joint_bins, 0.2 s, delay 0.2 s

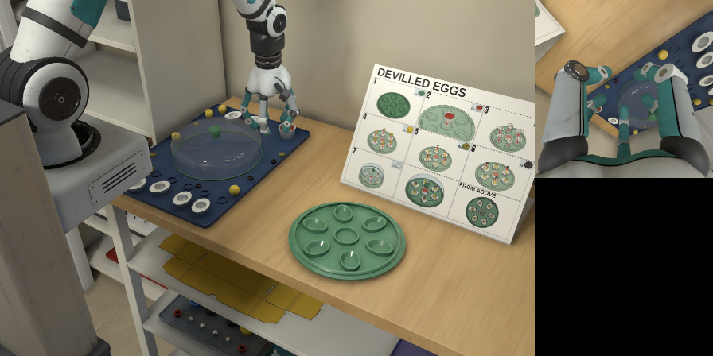R joints 8 38 106 0 36 -99, 574 -76 172, 0 0 -100, -1 100 0, 62, tips 0 -41 147, 36 -12 147, 22 30 147, -22 30 147, -36 -12 147. Torso joints 863. Base. Camera -402 -757 867, 66 47 -58, 56 -83 -4

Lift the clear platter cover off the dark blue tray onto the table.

127 137 124 128 123 130 89 128 129 128 127 128 128 128 127 128 128 127 128 128 128 128 128 128 128 128
